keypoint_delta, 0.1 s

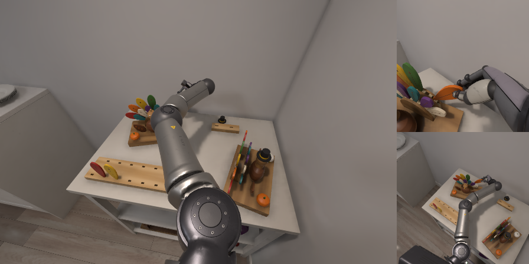R -110 443 681, -72 69 -8, -12 -1 99, 1, tips 13 32 105, 21 44 106, 6 46 105, -8 37 47. Base. Head -78 45. Camera 1455, 0 71 71, 100 0 0

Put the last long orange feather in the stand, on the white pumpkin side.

R500504500496497507500499498t504517494i497490496m499494497r500500500 B500500500
